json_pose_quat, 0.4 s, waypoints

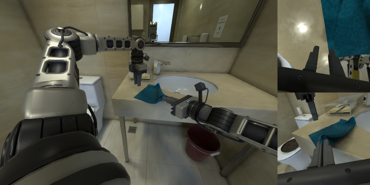R 421 285 858, 7 98 -18, 100 -7 0, 2. L 407 486 867, 0 0 -100, -3 -100 0, 23. Camera 95 71 1105, 53 68 -51, 79 -61 0
{"right": {"position": [0.421, 0.285, 0.858], "rotation": [0.437, -0.560, -0.524, -0.469], "gripper": 0.002}, "left": {"position": [0.407, 0.486, 0.867], "rotation": [0.001, -1.000, 0.017, 0.000], "gripper": 0.023}}

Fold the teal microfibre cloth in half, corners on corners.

{"right": {"position": [0.421, 0.285, 0.863], "rotation": [0.437, -0.561, -0.524, -0.470], "gripper": 0.000}, "left": {"position": [0.380, 0.460, 0.841], "rotation": [0.001, -0.988, 0.152, -0.001]}}
